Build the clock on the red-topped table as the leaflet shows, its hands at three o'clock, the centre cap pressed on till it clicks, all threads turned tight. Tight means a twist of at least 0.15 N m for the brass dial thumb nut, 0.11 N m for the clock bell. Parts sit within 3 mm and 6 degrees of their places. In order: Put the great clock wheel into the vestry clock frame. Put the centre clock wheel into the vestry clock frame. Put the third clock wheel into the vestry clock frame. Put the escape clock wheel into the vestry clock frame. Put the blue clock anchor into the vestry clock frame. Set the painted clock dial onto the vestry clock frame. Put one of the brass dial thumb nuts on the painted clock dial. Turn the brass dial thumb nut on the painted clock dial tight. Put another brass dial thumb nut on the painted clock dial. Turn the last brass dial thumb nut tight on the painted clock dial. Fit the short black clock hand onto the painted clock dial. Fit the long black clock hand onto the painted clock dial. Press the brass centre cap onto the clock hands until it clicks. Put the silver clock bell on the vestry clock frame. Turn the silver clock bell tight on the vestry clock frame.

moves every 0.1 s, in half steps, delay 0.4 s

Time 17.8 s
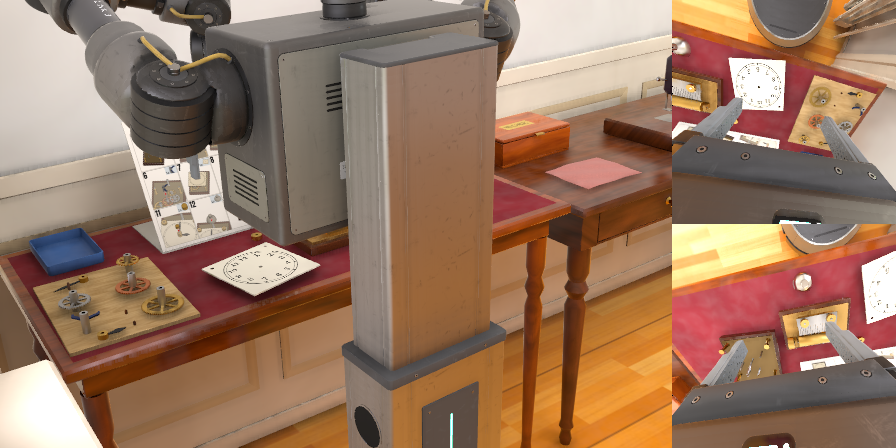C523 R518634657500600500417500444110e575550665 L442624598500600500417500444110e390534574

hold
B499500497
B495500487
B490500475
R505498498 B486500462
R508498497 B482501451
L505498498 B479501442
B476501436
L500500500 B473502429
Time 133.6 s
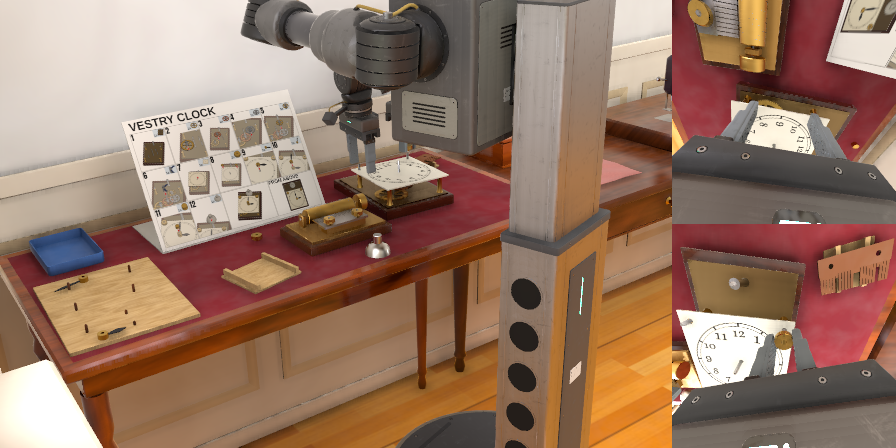C523 R534664735500600501567499574024e572560768 L505661700505600504454499589070e462567659

R500510500
R500510500
R498510499
R498510499
R500506500e502514501
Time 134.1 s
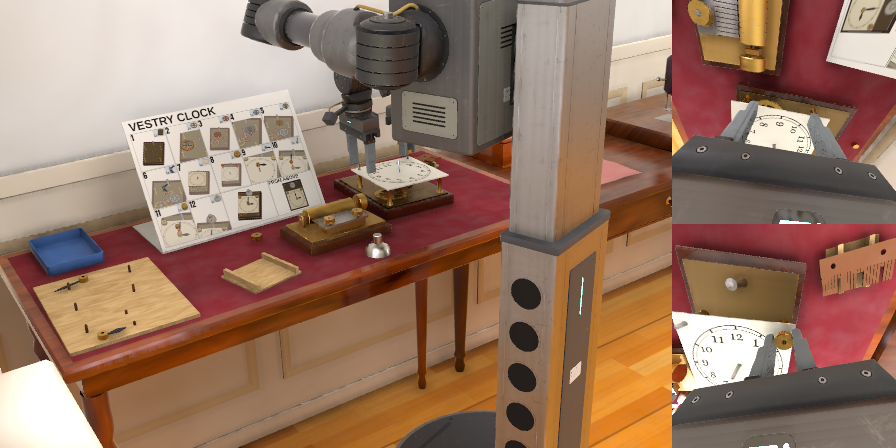C523 R534666736500600501567499574024e572562768 L505661700505600504454499589070e462567659

R500502500e507514504
Re498496499
hold
hold
hold
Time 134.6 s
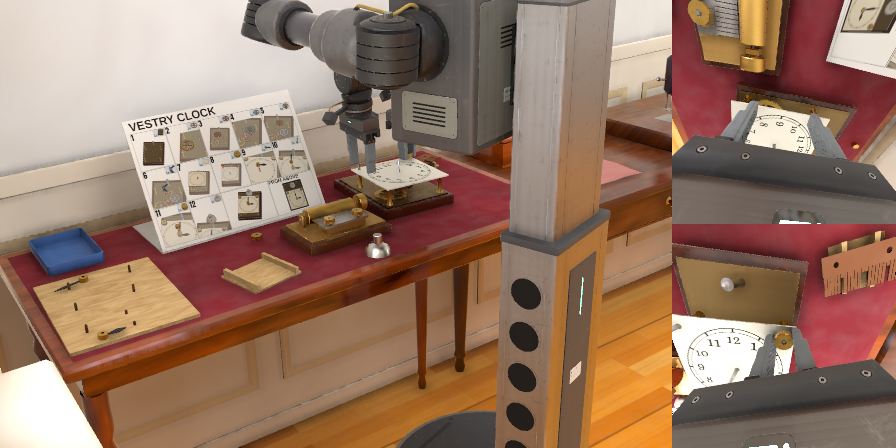C523 R534668735500600501567499574024e572565768 L505661700505600504454499589070e462567659

hold
hold
R500500500500544500500
R499500502500590500500
R499500502502614501500
R499500502502616501500e502506501
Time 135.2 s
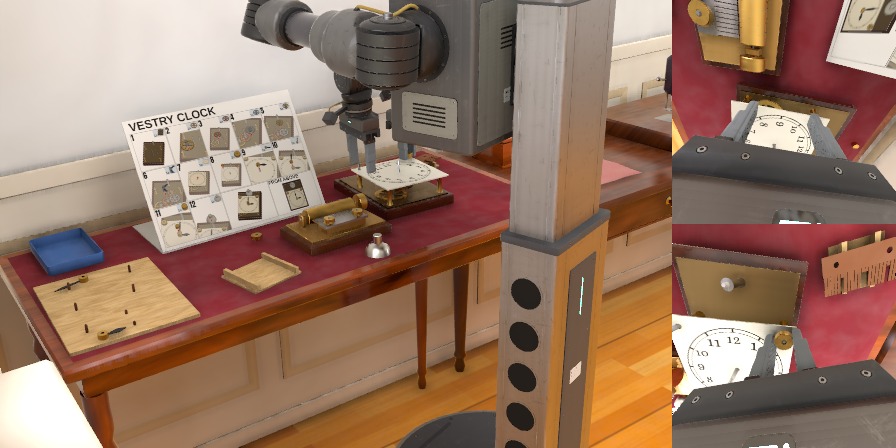C523 R534668735500600501567499574024e571564768 L505661700505600504454499589070e462567659

R499500502500616503500
R499500502502614501500
R500498500502616501500e504506501
R500498500502614501500
R500498500502616501500
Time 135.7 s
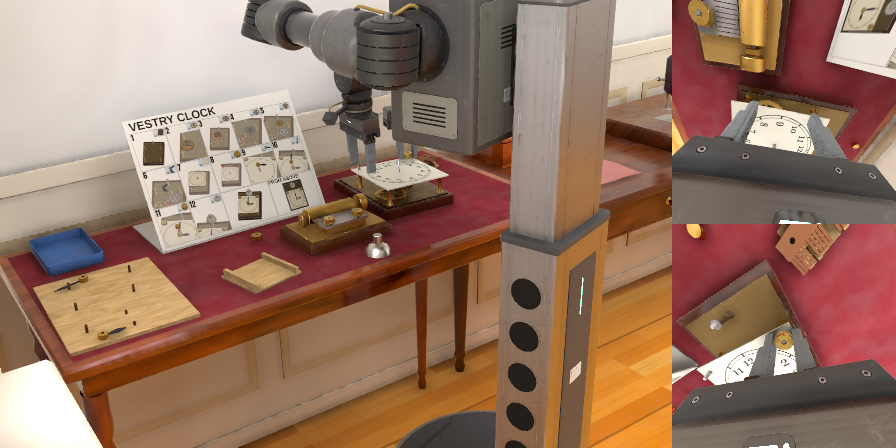C523 R534669735501600501600499502024e572566769 L506661700505600504454499589070e462567659

R500498500502614501500e504506501 Le500498500
R500498500502616501500
R500498500503614503500
R500498500503616503500e503506500 Le500500500
R500498500502600501510
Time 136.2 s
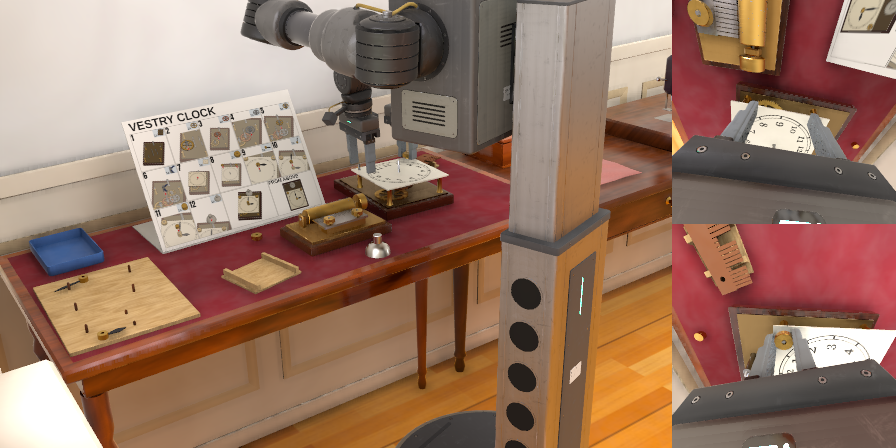C523 R534669735501600500562500421024e573568769 L505661700505600504454499589070e462567659

R500498500500524500509
R500498500500438500500
R500498500500394500500e494490498
R500500500501384498500
R500500500501382498500
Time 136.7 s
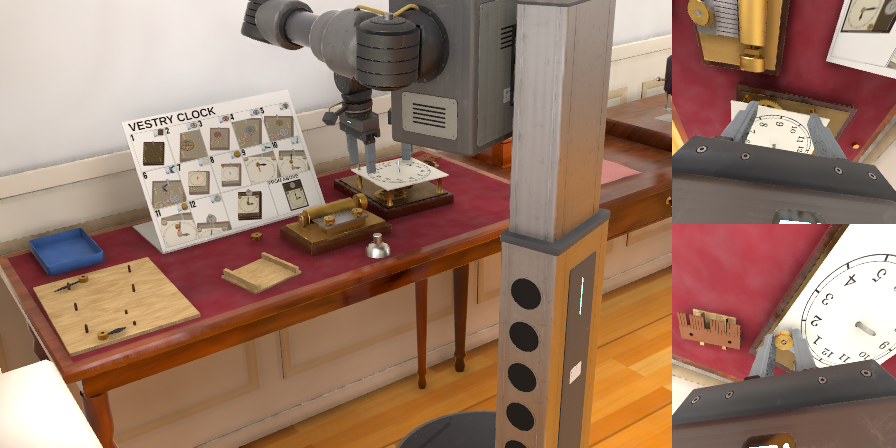C523 R534669735500600501468501405024e574570769 L505661700505600504454499589070e462567659

R498500499500382500500e494490498
R498500499498382499500
R500500500498384499500
R501500498500382500500e498492499
R500500500500382500500
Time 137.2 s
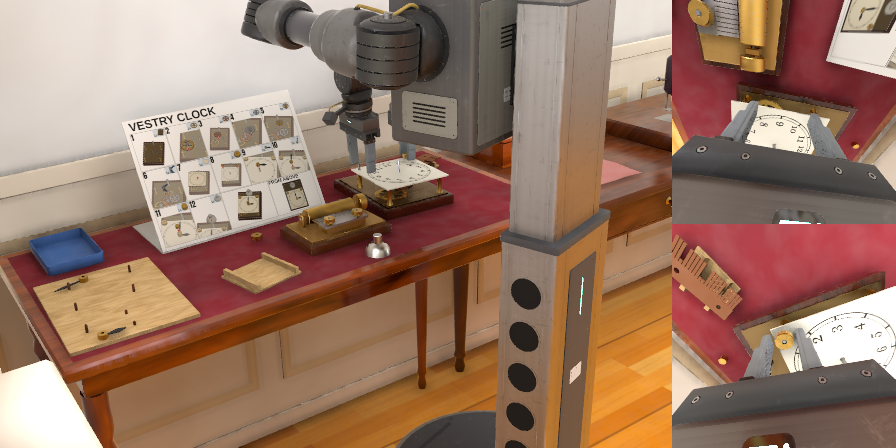C523 R534668736500600501545501411033e574568769 L505661700505600504454499589070e462567659

R500500500501384498500
R500498500501384498500e490488496
R501500498500382500500
R500500500498382499500
R502502501498384499500e504510501
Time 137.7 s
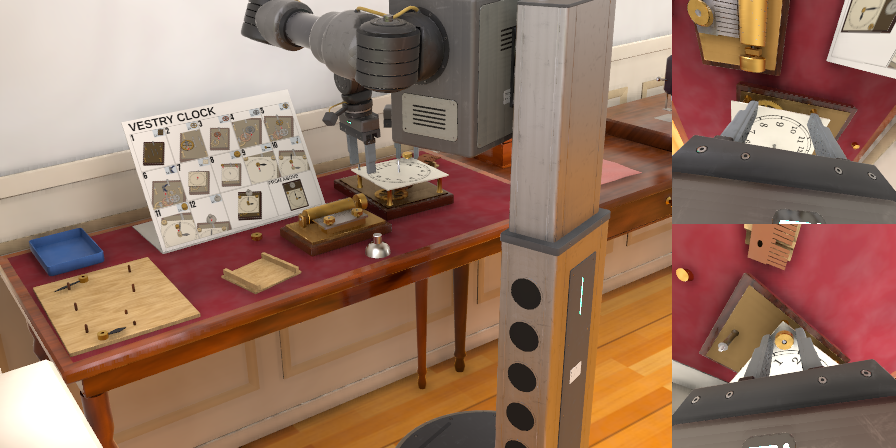C523 R534669735500600500600500494033e573566769 L505661700505600504454499589070e462567659

R500498500500384500500
R500500500500384500500
R498498499500382500500
R498498499500384500500
R501500498501384498500
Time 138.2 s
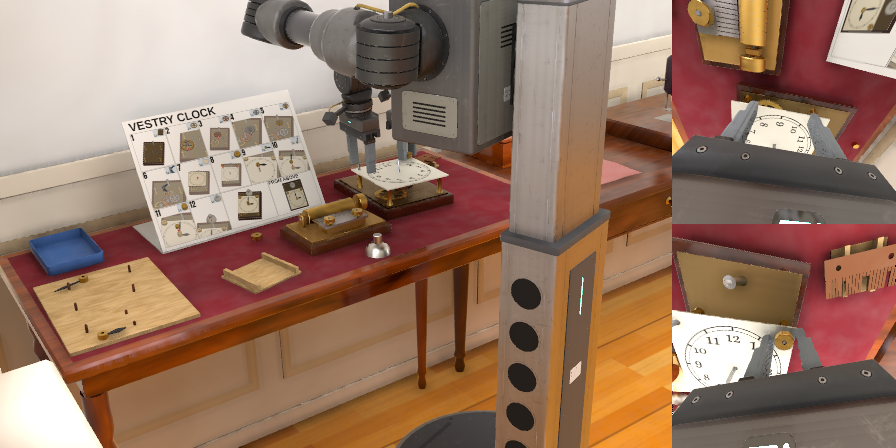C523 R534669736500600500547499588033e572565769 L505661700505600504454499589070e462567659

R500500500501384498500
R500500500498384499500e504510501
R500500500498384499500
R503500500498382499500
R500498500500384500500
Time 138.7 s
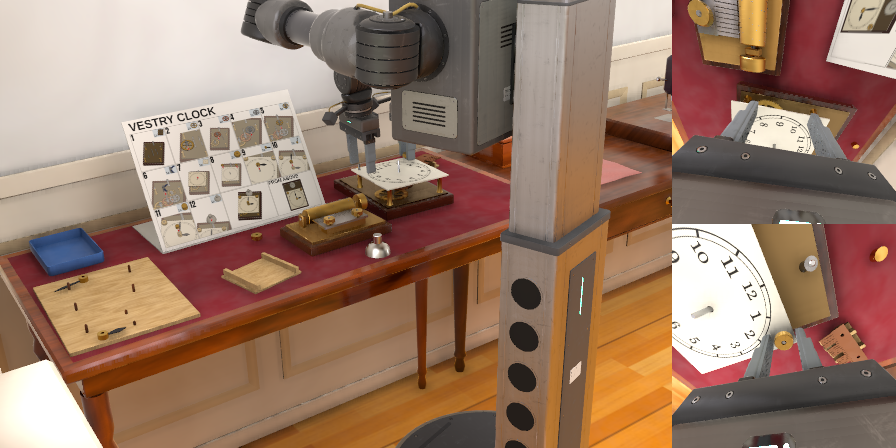C523 R534669735500600501447499585033e571564768 L505661700505600504454499589070e462567659

R500500500500398500467
R498500499500474500500
R500500500500560500500e500500500
R500500500500606500500
R500500500500616500500
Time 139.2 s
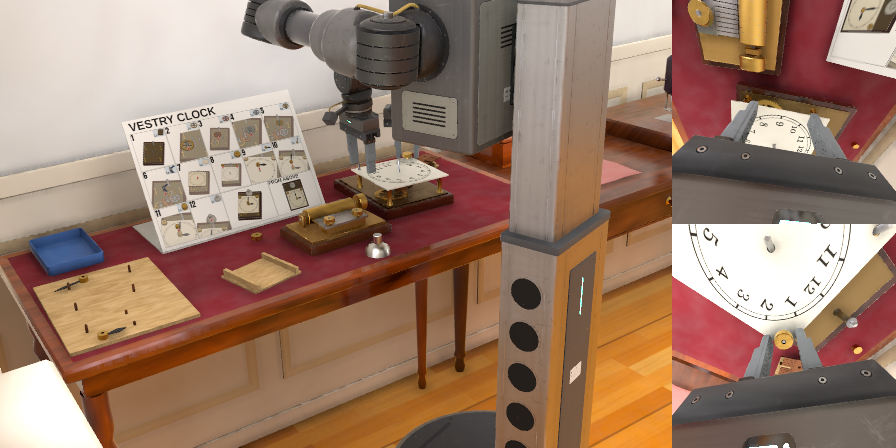C523 R534668735500600501400500499033e572565769 L505661700505600504454499589070e462567659

R500500500502618501500
R500500500502616501500e500504500
R498500499502618501500
R498500499502618501500
R498500499502616501500
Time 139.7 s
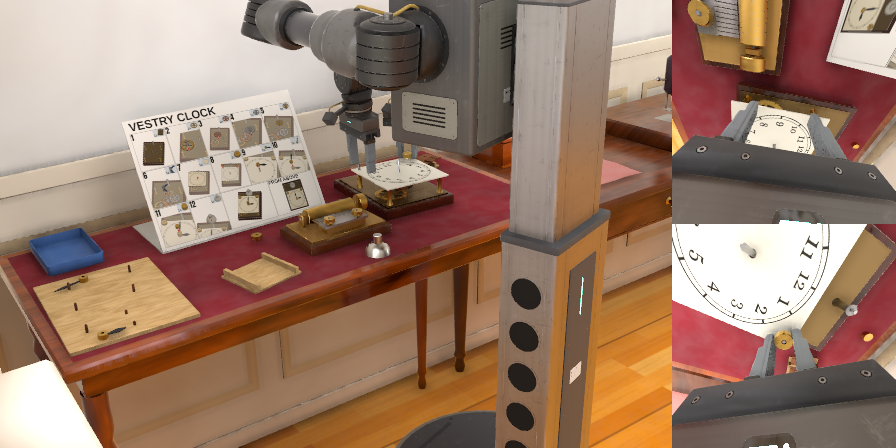C523 R535669735500600500417500556024e573567769 L505661700505600504454499589070e462567659

R499500502502616501500e504506501 Le500502500
R499498502502616501500
R499498502503616503500
R499498502503616503500
R499498502502616501500e497504500
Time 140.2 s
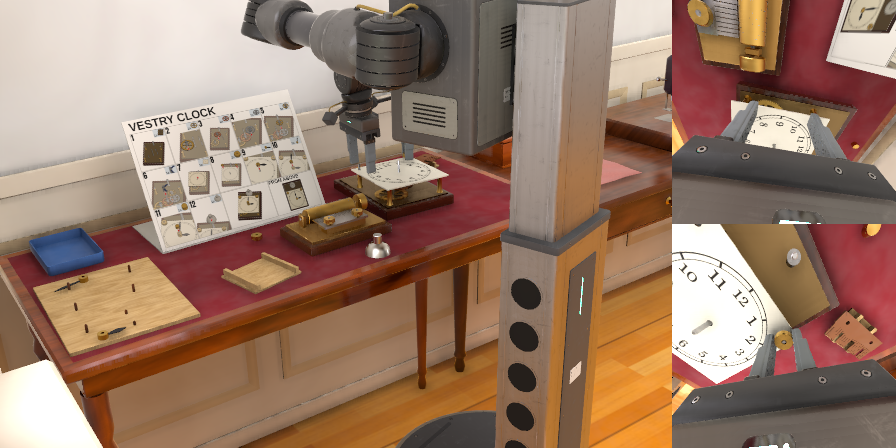C523 R535669735501600500507500600024e574569769 L505661700505600504454499589070e462567659

R499498502502618501500
R499498502502618501500
R499498502502618501500e502504501
R499498502502616501500
R499498502502616501500
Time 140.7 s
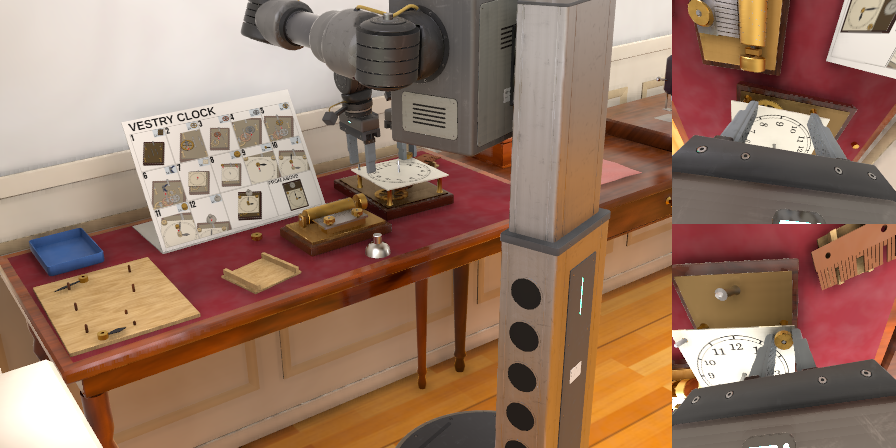C523 R534669735500600500589500545024e575571769 L505661700505600504454499589070e462566659

R500498500502618501500
R500498500502618501500e500502500
R500498500502618501500
R500498500502616501500
R500498500502618501500
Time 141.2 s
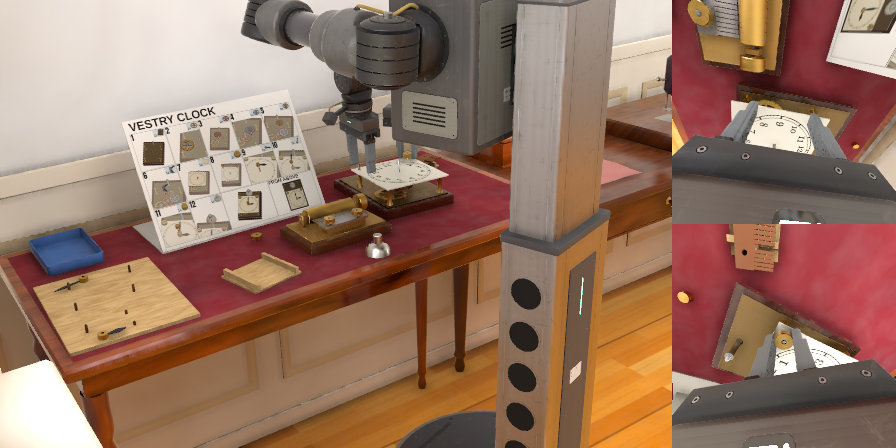C523 R534669735501600500589500455024e576572770 L505661700505600504454499589070e462567659

R500498500502616501500e504506501
R500498500502608501500
R500498500502572501500
hold
R500498500502506501500
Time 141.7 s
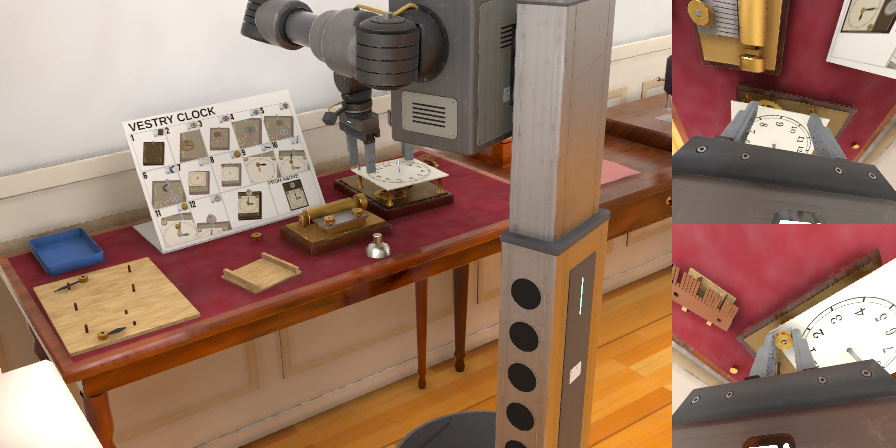C523 R534669735501600500496500400024e577575770 L505661700505600504454499589070e462567659

hold
hold
R500498500501454498510
R500498500501406498509e493488499
R500498500500384500500
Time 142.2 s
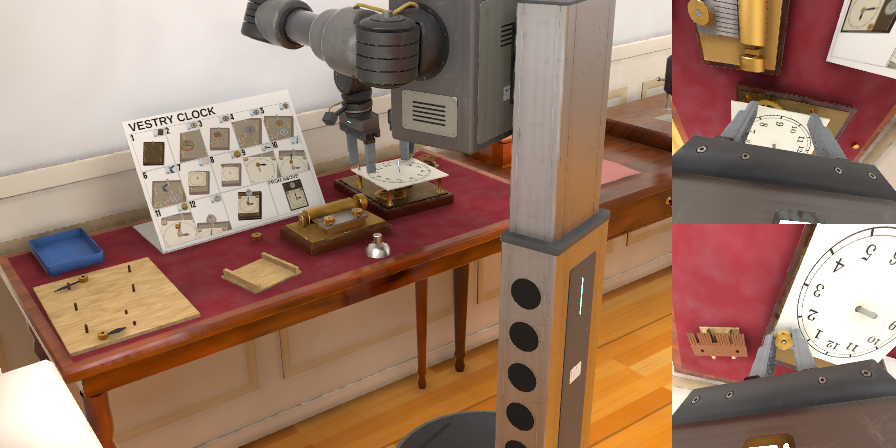C523 R534669735500600500455500411024e577575770 L505661700505600504454499589070e462567659

R500498500500384500500
R500500500501384498500e493490499 Le500498500
R500500500501384498500
R498498499501382498500
R501498498498382499500e496490499
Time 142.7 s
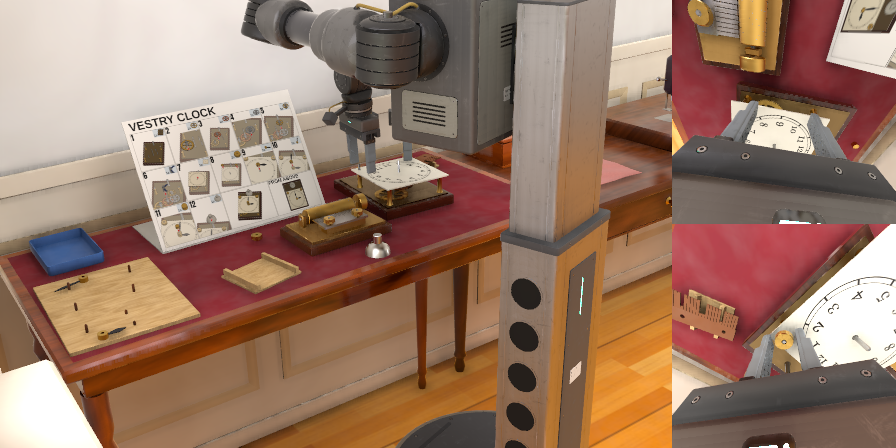C523 R534668735500600500516500401033e577574770 L505661700505600504454499589070e462567659

R500500500498382499500
R500500500500382500500
R500500500500384500500
R500500500500384500500e496490499
R500500500501384498500
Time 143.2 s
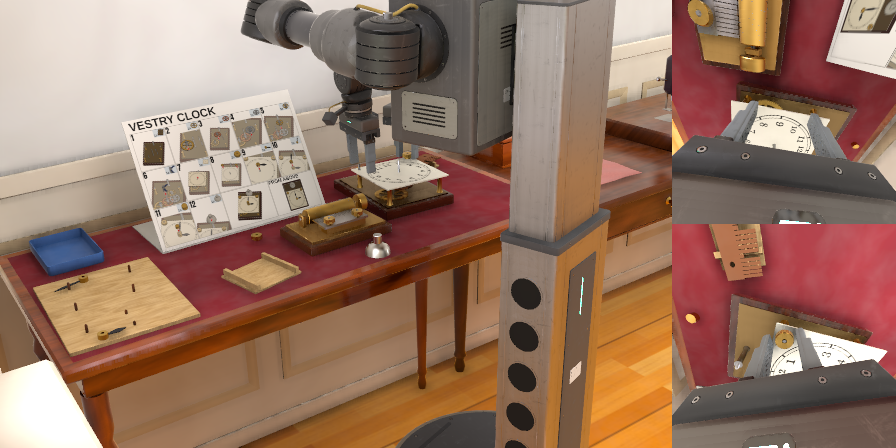C523 R534668735500600501593500463033e575572770 L505661700505600504454499589070e462567659

R500498500501382498500
R501500498498384499500
R500500500498382499500e496488499
R500500500500384500500
R500498500500384500500
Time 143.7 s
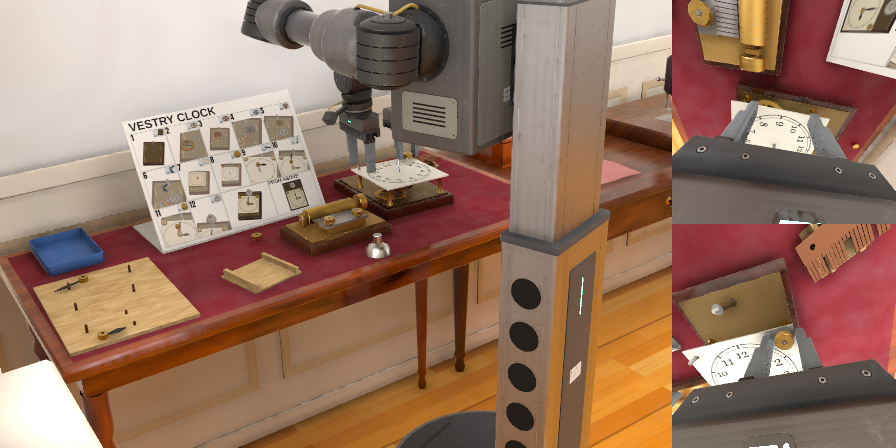C523 R534669736500600501579499562033e574570769 L505661700505600504454499589070e462566659

R500500497498384499500
R500500500498384499500
R500500500500382500500e493488496
R500500500500382500500
R500498500500384500500
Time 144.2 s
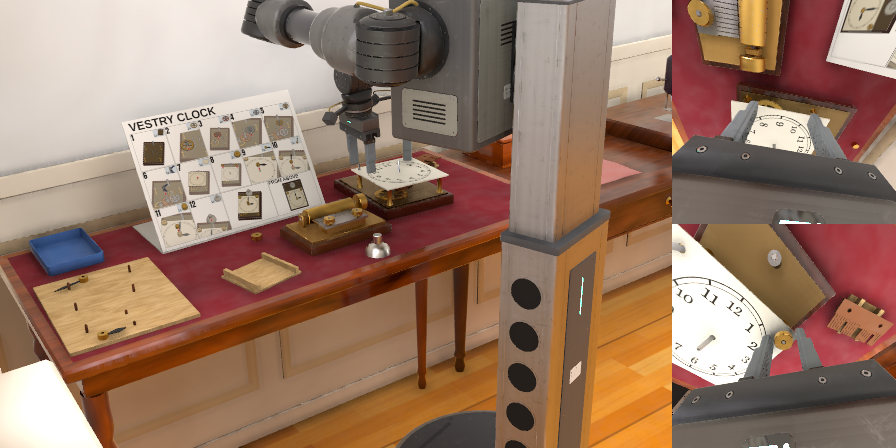C523 R534668735500600501487499599033e574568769 L505661700505600504454499589070e462566659

R500498500501382498500
R500500500501382498500e494492498
R500500500498400499467
R500498500498478499500
R500498500500560500500e502502501
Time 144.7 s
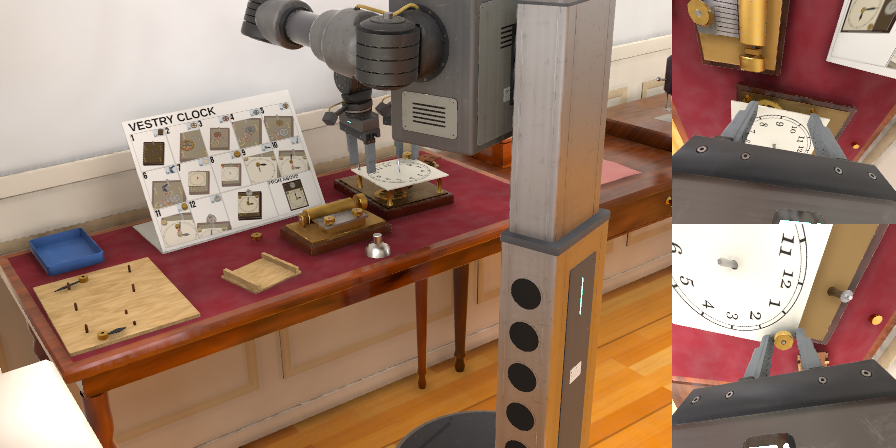C523 R534668735500600501408500538033e573566769 L505661700505600504454499589070e462566659

R498500499502606501500
R498500499502616501500e503502503
R498500499500618503500
R498500499500616503500
R498500499502616501500
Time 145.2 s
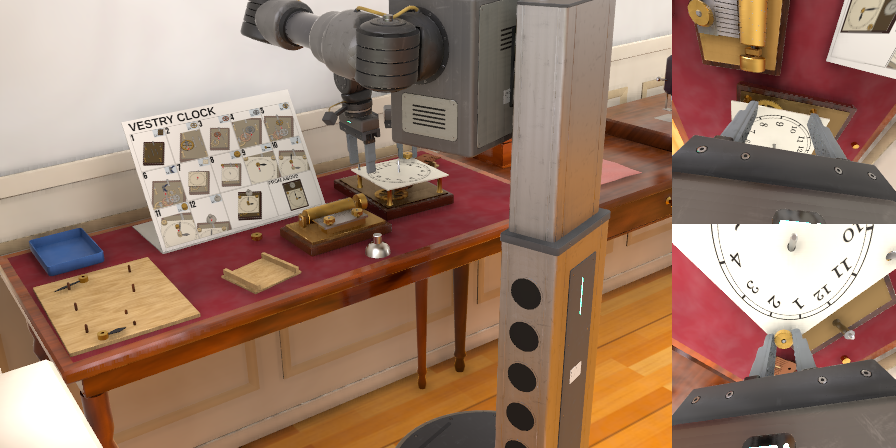C523 R535668736501600501402500518023e572566769 L505661700505600504454499589070e462566659

R498500499502616501500e502506501 Le498500499
R497500500502618501500
R497500500502616501500
R497500500503616503500
R497500500503618503500e500504500 Le500500500
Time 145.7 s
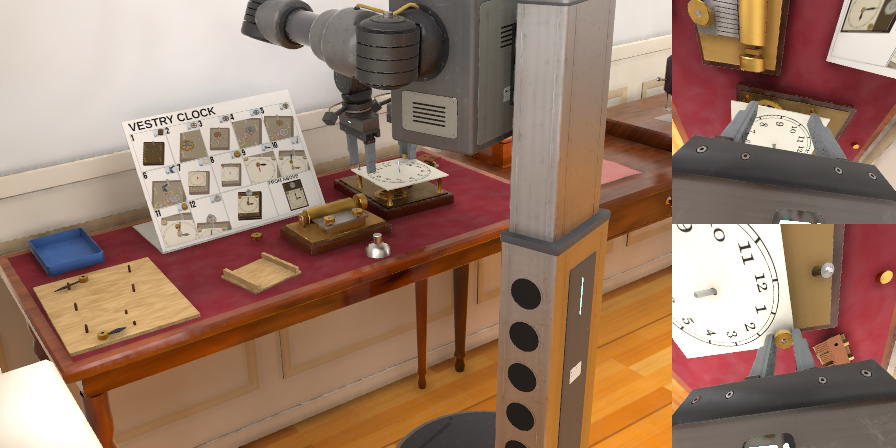C523 R535668735501600500465500594023e573568769 L506661700505600504454499589070e462566659

R497500500502618501500
R499500502502618501500
R499500502502616501500
R499500502502616501500e502506501
R499500502502616501500
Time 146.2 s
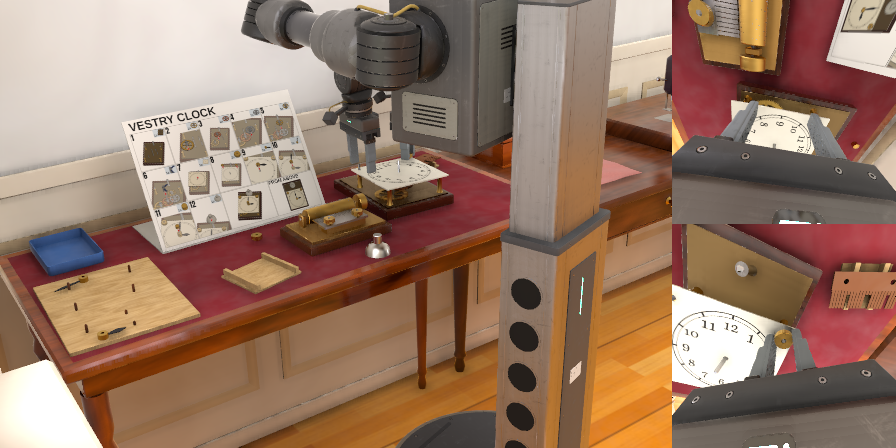C523 R535668735500600500564500577023e575570769 L506661700505600504454499589070e462566659

R499500502502616501500
R499500502502618501500e502504501
R499500502502618501500
R499500502502616501500
R499500502502618501500
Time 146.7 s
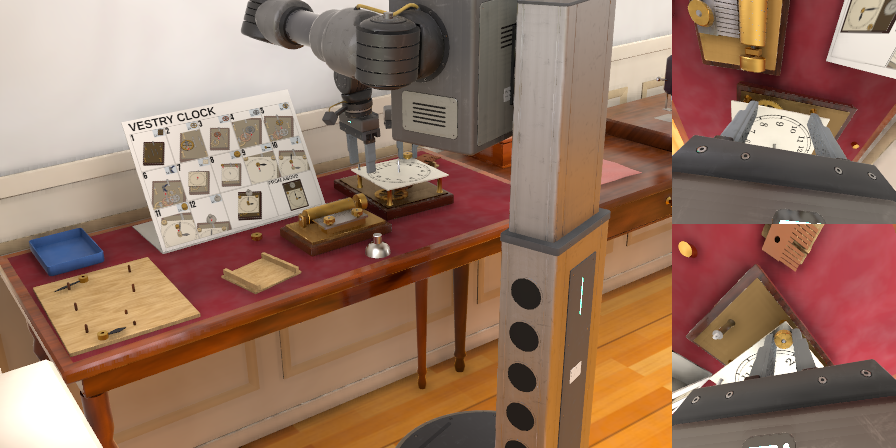C523 R534669735500600500600500495023e575571770 L505661700505600504454499589070e462566659

R500500500502616501500e506506502
R500500500502616501500
R500500500502616501500
R500498500502602501510e498502499
R500498500502524501500
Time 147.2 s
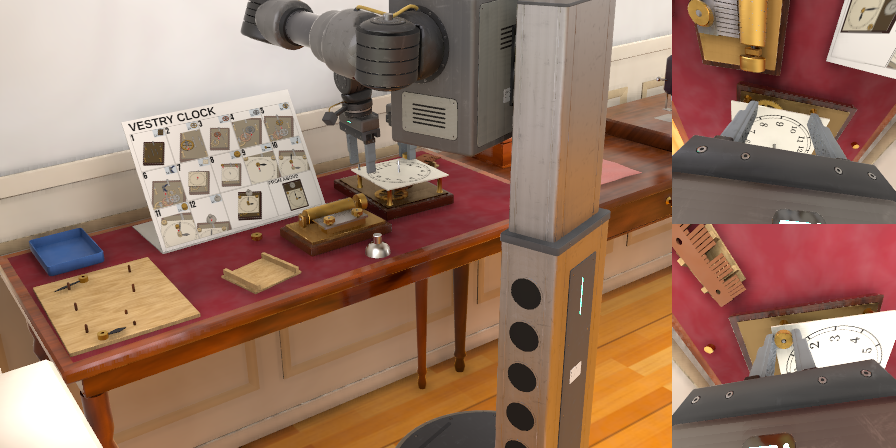C523 R534669735501600500546500411023e576574770 L505661700505600504454499589070e462567659

R500498500500440500500
R501500498501394498500
R500500500501384498500e493490499 Le500502500
R500500500500382500500
R500500500498382499500
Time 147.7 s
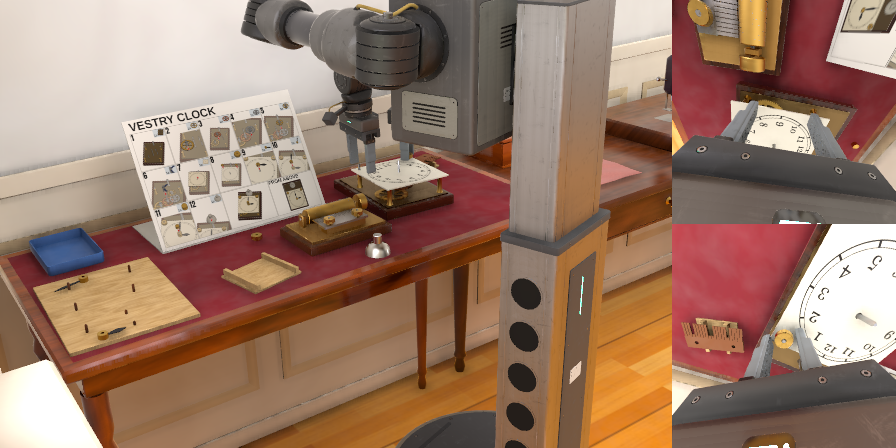C523 R534668735500600500476500403033e577574770 L505661700505600504454499589070e462566659

R501500498500384500500
R500500500500384500500e491488498
R500500500501384498500
R500498500501384498500
R501498498498384499500
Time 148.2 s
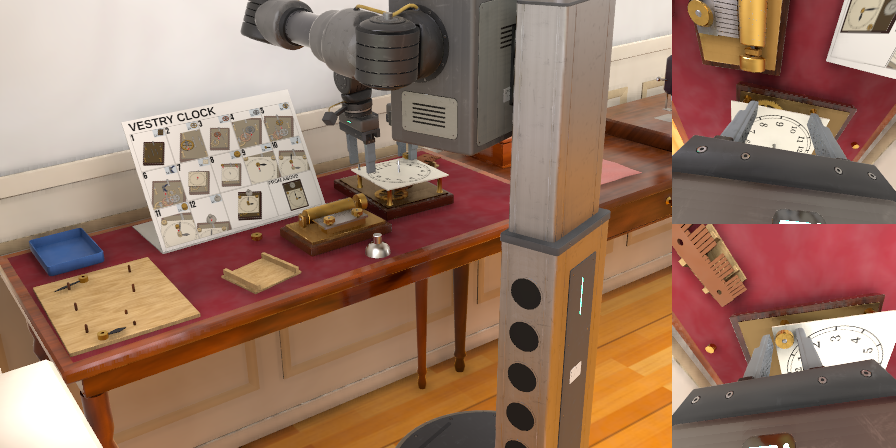C523 R534668736500600500571500429033e576573770 L505661700505600504454499589070e462567659

R500500500498382499500e496490499
R500500500500382500500
R500500500500382500500
R500500500500384500500
R500500500500384500500e494488498
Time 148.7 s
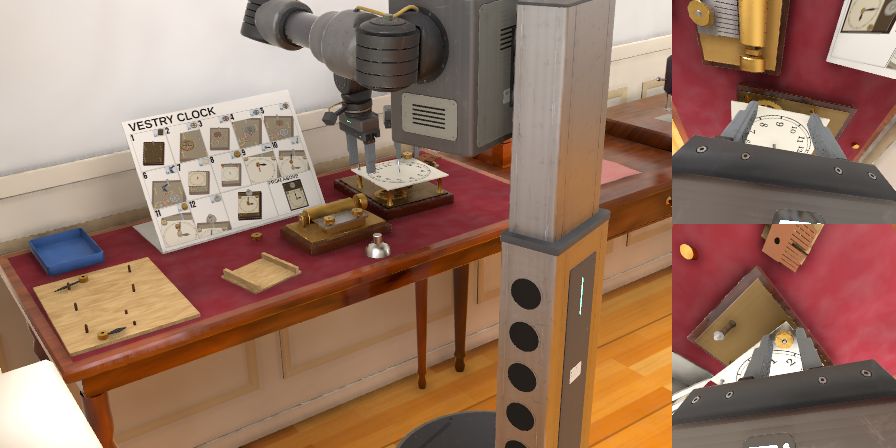C523 R534668735501600500597499525033e575571769 L505661700505600504454499589070e462567659

R500500500500384500500
R501498498500382497500
R498498499500382497500
R498500499500382500500
R500500500500382500500e500492500
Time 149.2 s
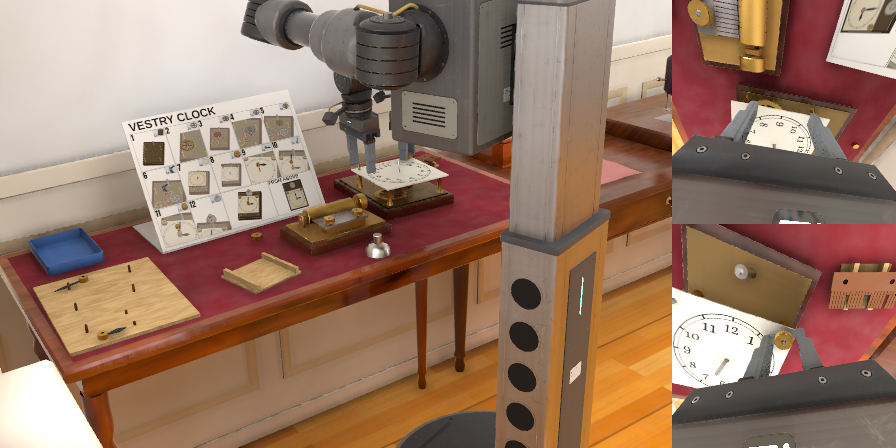C523 R534669736500600501528499596033e574568769 L505661700505600504454499589070e462567659

R502500501500384500500
R500500500498382499500e494488498
R500498500498384499500
R500498500501382498500
R500500500500390500500
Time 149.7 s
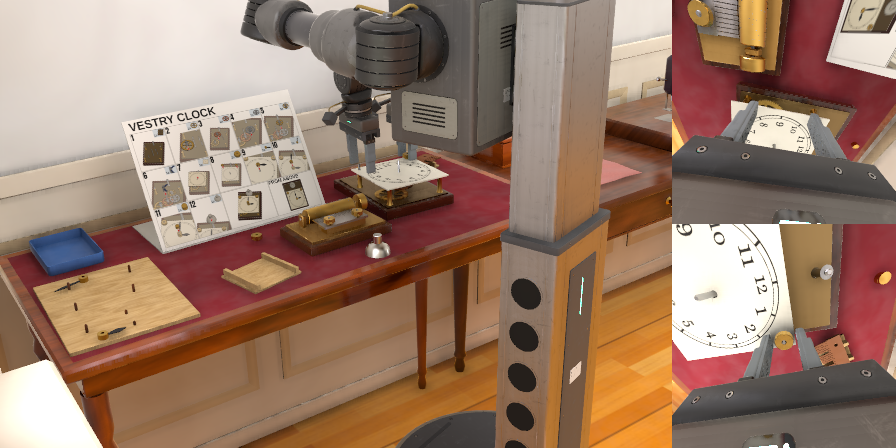C523 R534669735500600501439499579033e573567769 L505661700505600504454499589070e462567659

R498500499500428500500
R500500500
hold
hold
hold
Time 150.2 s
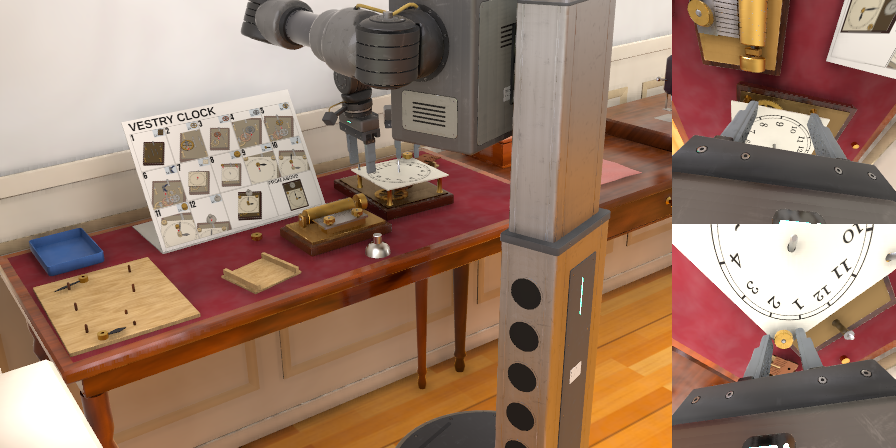C523 R534668736500600501402500482033e572565768 L505661700505600504454499589070e462567659

R500500500500544500467e500500500
R500500500500588500500
R500500500500608500500
R498500499500612500500e502504501
R498500499502612501500
R498500499500612503500
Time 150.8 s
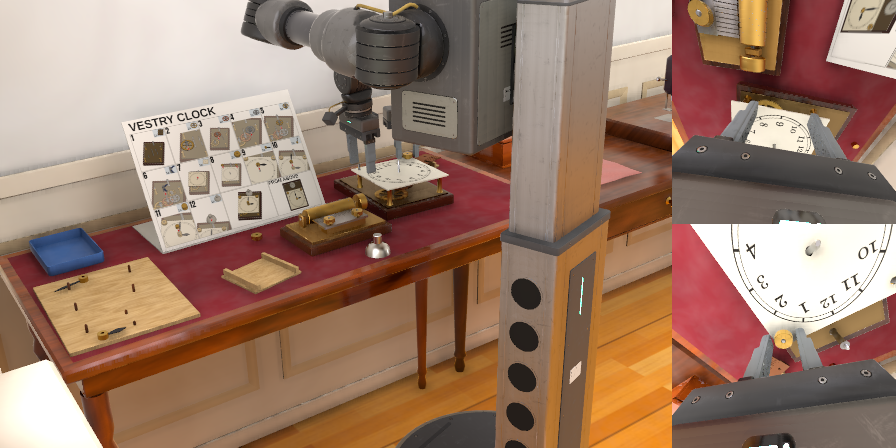C523 R534668736500600501401500488030e572565768 L505661700505600504454499589070e462567659

R498500499500612503500
R498500499500612503500e504504501
R497500500502610501500
R497500500502610501500
R497500500502610501500
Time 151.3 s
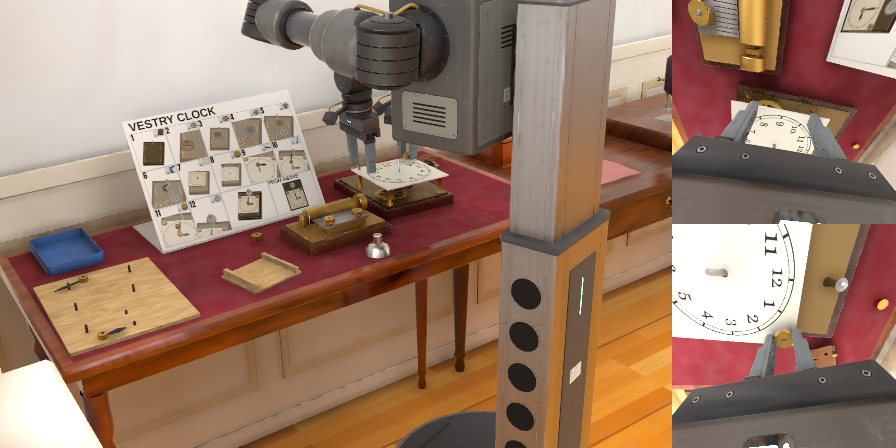C523 R535669736501600501443500582024e574568769 L505661700505600504454499589070e462567659

R497498500502612501500
R497498500502612501500e500504500 Le500498500
R497498500503612503500
R499498502504612501500
R499498502502612501500
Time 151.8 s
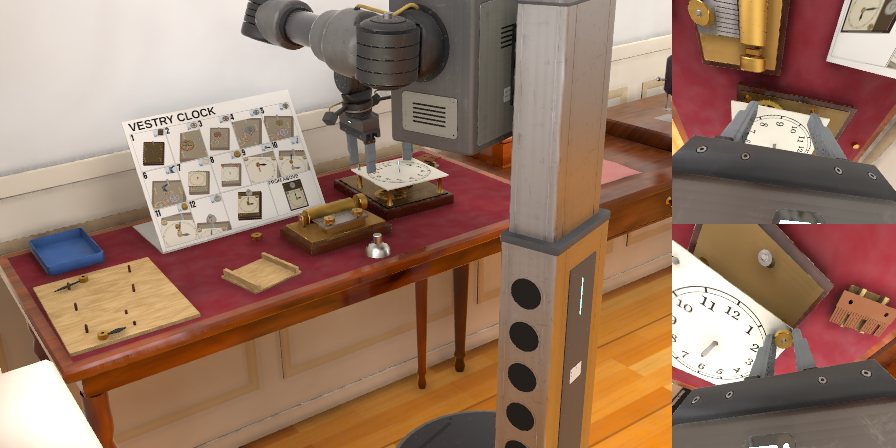C523 R535669735501600500527500596024e574569769 L505661700505600504454499589070e462567659

R499498502500612500500e500504500
R499498502502612501500
R499498502502612501500
R499498502502612501500e503504500 Le498500499
R499498502502612501500
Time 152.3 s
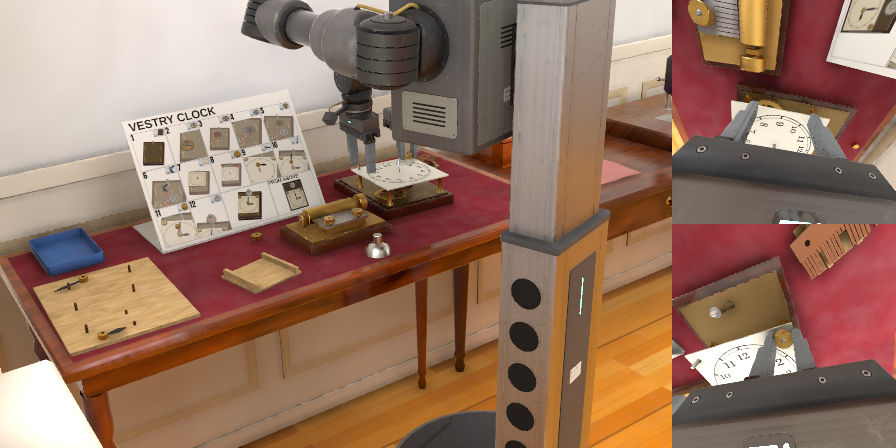C523 R535669735500600500598500520024e575571770 L505661700505600504454499589070e462566659

R499498502502610501500
R500498503502612501500
R502498501502612501500e504502501
R502498501502612501500
R500498500502606501500
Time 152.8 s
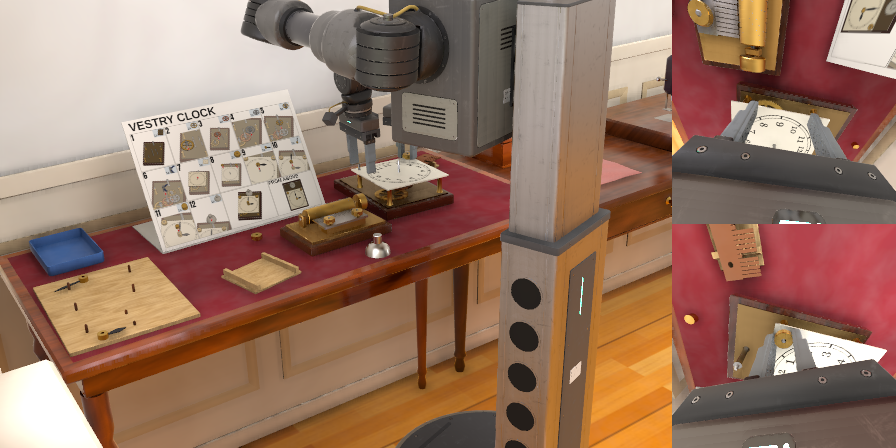C523 R534669735501600500570500429024e576573770 L505661700505600504454499589070e462566659

R500498500502568501500
hold
hold
hold
hold
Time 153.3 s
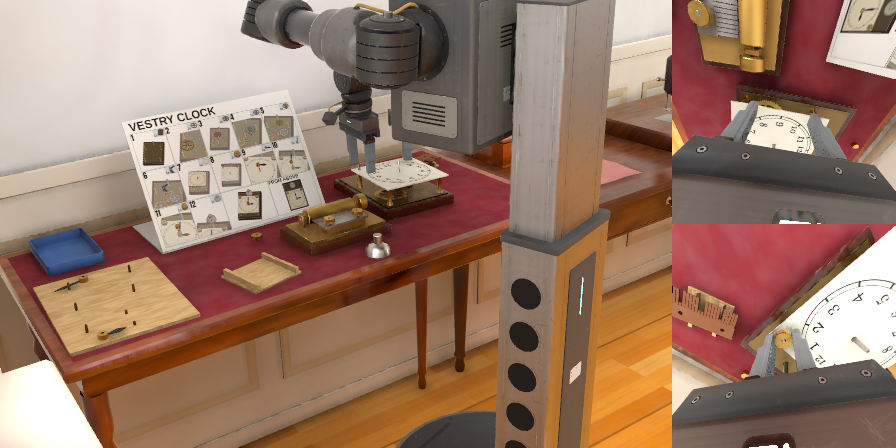C523 R534669735501600500483500401024e577575770 L505661700505600504454499589070e462566659

hold
R501496498
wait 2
R501496498501456498510e491490498
R501496498501412498509
R501496498501390498500
R500498500501388498500e496490499 Le500498500
R500500500500388500500
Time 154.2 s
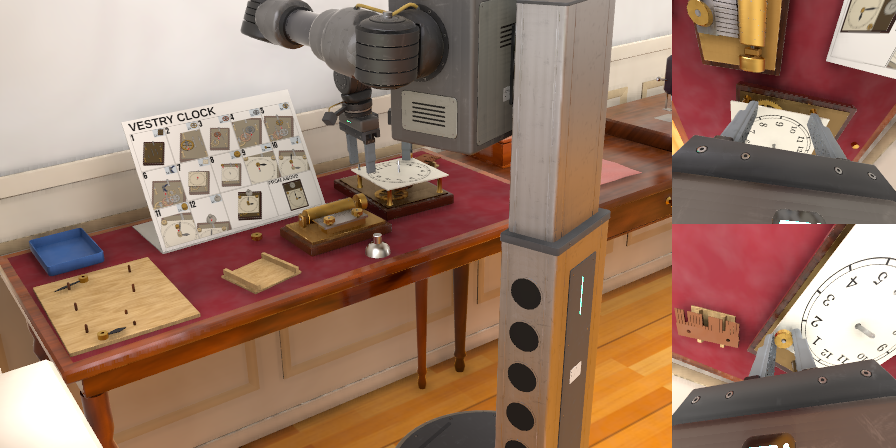C523 R534669735500600500481500402024e577575770 L505661700505600504454499589070e462566659

R500500500500386500500
R501502498500388500500e498492499
R500500500501388498500
R500498500501388498500
R500498500500388497500
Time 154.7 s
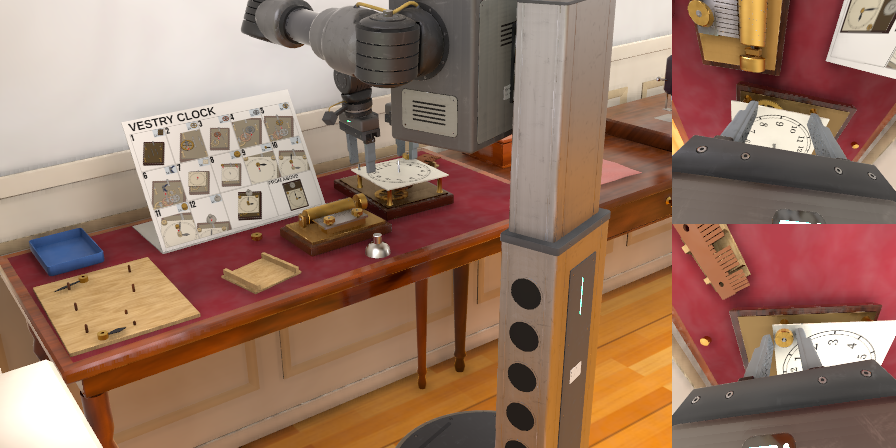C523 R534668735500600501577500436033e576573770 L505661700505600504454499589070e462566659

R500500500498390499500e496492499
R500500500498388499500
R500500500500388500500
R500500500500396500500
R500498500500432500500
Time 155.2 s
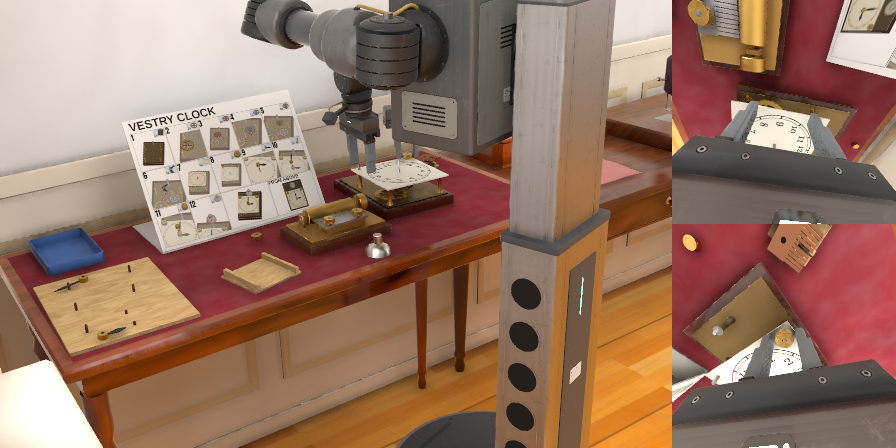C523 R534668735501600501595499530033e575571769 L505661700505600504454499589070e462566659

hold
R501500498500496500500
Re494492498
R500500500
hold
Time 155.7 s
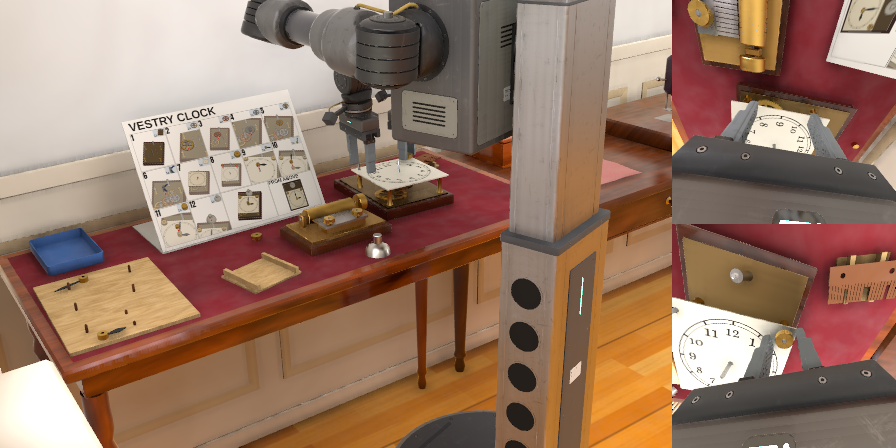C523 R534668735500600501553499585033e575570769 L505661700505600504454499589070e462566659

hold
hold
hold
R500502500
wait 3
R501500498500544500467
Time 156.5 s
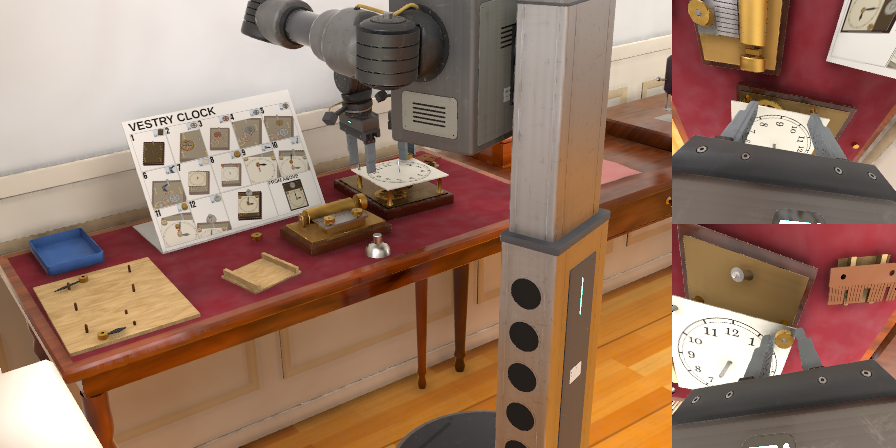C523 R534668735500600501553499585033e574569769 L505661700505600504454499589070e462566659

R500500500500590500500
R500500500502612501500
R500498500502612501500
R500498500502614501500e503504503
R500498500499608502500
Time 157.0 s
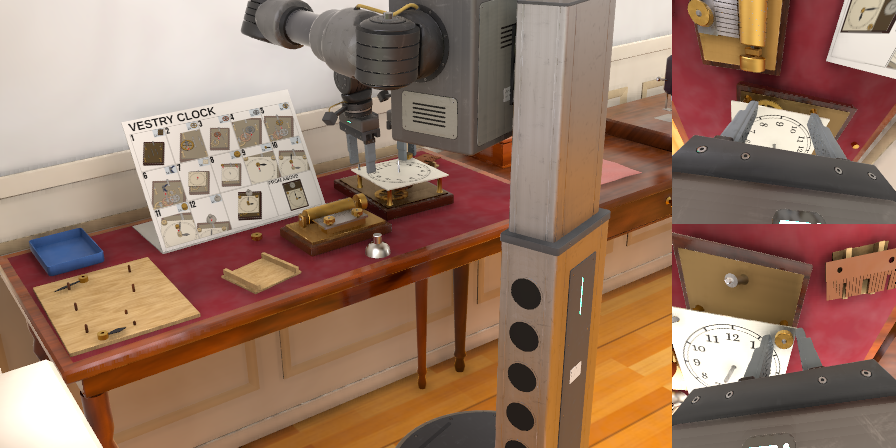C523 R534669735501600501576499565030e575570769 L505661700505600504454499589070e462566659

R500498500499584502500
R500498500502558501500
R500498500502542501500
R498498499502538501500
R498498499500538500500e496496499
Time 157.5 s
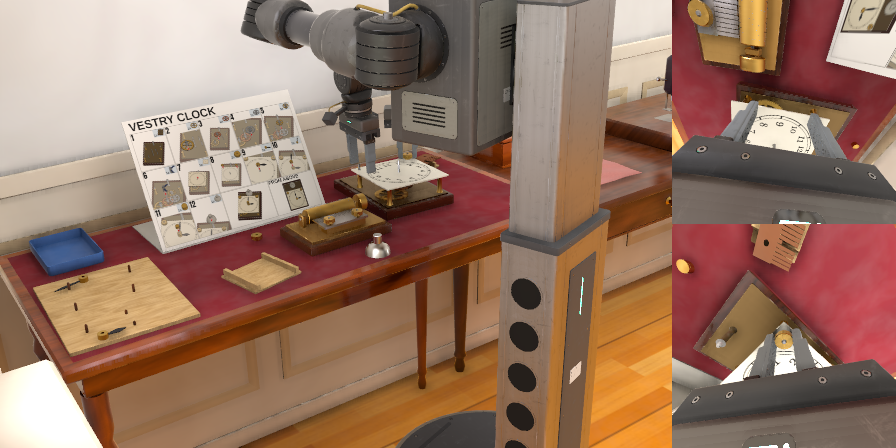C523 R534669736500600500598500478023e576572770 L505661700505600504454499589070e462566659

R498498499500542500500
R498498499502566501500
R498498499500594503500
R500498500500610503500e503502500
R500500500500474500500
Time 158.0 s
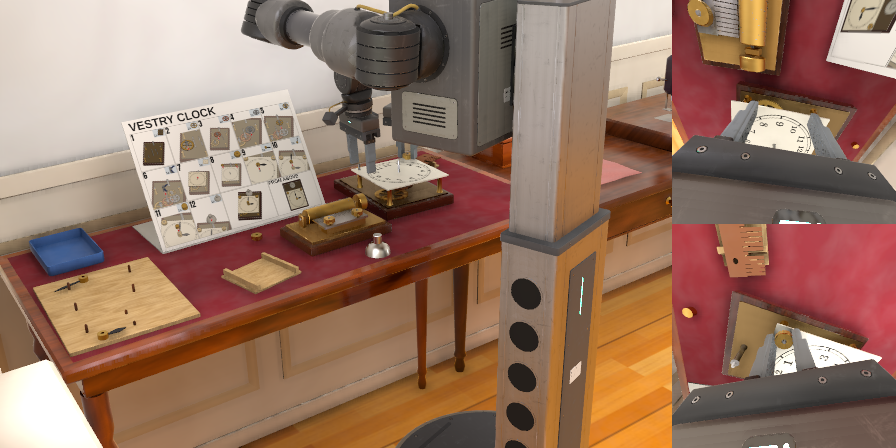C523 R535669736501600501583500444023e575572770 L506661700505600504454499589070e462566659

hold
hold
hold
hold
R500500500500510500500
